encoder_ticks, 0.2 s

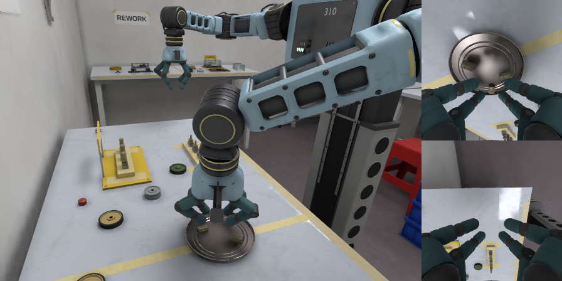R joints 65 79 -63 116 87 -94 -144, 413 -348 155, 0 0 -100, -100 2 0, 34, tips 19 -25 110, 19 25 110, -19 20 131, -19 -19 131. L joints 93 47 -119 87 -70 61 7, 486 220 25, -11 -22 -97, 91 -42 0, 34, tips 19 25 110, 19 -25 109, -19 -20 131, -19 20 131. Torso joints 686. Base. Camera 647 564 343, -36 -85 -40, -93 37 4
2786,2948,1337,3363,3037,977,414,34,19,-25,110,19,25,110,-19,20,131,-19,-19,131,3109,2581,697,3039,1246,2745,2126,34,19,25,110,19,-25,109,-19,-20,131,-19,20,131,686,0,0,2048

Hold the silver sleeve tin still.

2786,2949,1337,3364,3037,977,414,34,19,-25,110,19,25,110,-19,20,131,-19,-20,131,3092,2574,695,3029,1241,2731,2121,34,19,25,110,19,-25,109,-19,-19,131,-19,19,131,686,0,0,2048
